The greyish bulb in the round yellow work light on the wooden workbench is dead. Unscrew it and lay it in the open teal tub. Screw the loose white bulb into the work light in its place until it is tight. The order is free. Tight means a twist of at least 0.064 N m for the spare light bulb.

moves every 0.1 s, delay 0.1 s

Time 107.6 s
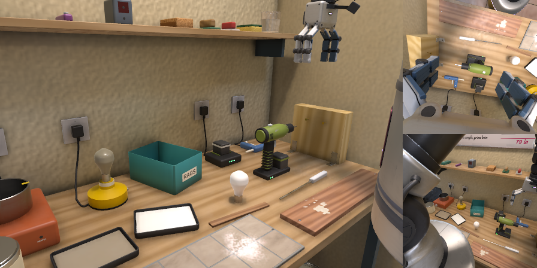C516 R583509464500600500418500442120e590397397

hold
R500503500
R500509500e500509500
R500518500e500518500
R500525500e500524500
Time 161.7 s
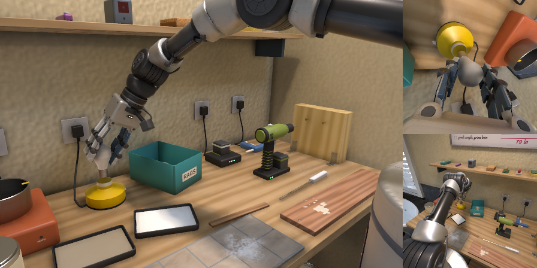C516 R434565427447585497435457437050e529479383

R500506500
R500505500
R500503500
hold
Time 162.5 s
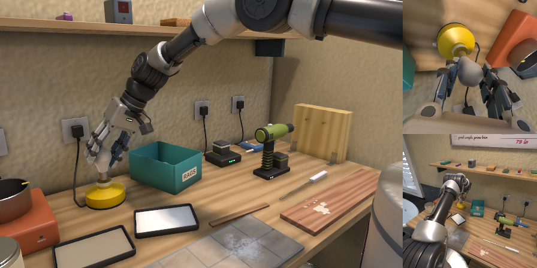C516 R434567428447585499432457441050e528480383

R500502500491528495500
R500502500489534496500
R500502500489537497500
R500502500489539499500
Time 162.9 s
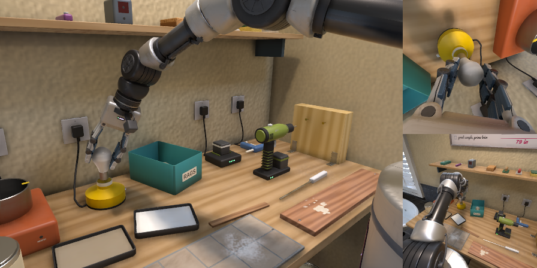C516 R434567428455589509412457478051e526479380

R501502500489539501500
R501502500490540503500
R501502500491540504500
R500502499492540505500
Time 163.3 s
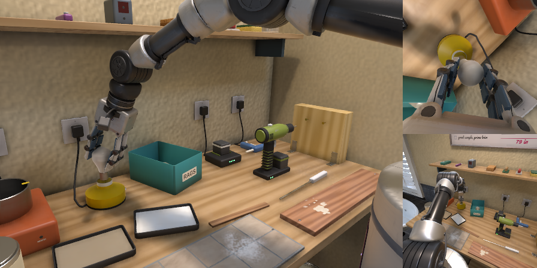C516 R435568428462590519416457534051e524478376

R500502499492540506500
R501502499493540507500
R501502499494539508500
R501502499496537509500
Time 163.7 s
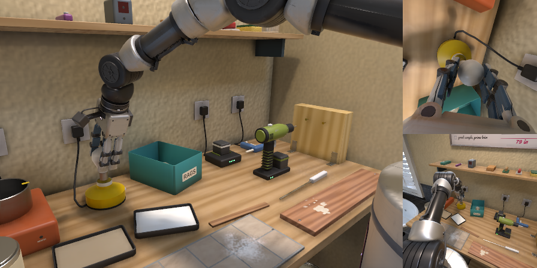C516 R435568428468590530452457577051e522478373

R500502499497534509500
R500502499498525508500
R500501499499517506500
R500501499500508503500
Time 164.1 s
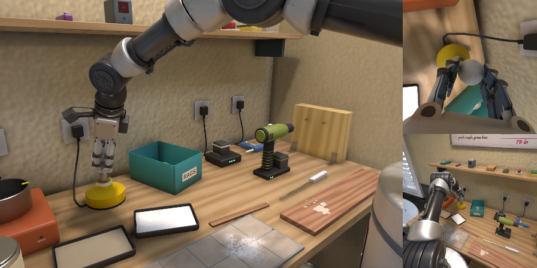C516 R435568427473588540493457590051e520479369

R499501500500503501515
R499501500
hold
hold
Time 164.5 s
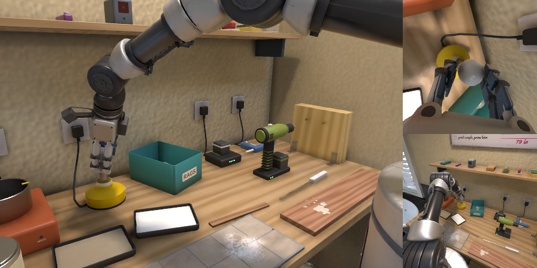C516 R435569427473587541498457590059e520479369

hold
hold
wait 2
R500500500500494498500
R500499499500487496500
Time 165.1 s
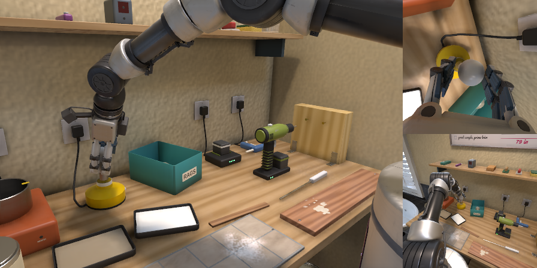C516 R435569427473587541497457590066e520479369

R499499500502476493500
R498499499503467491500
R498499500504461490500
R499498500506457491500
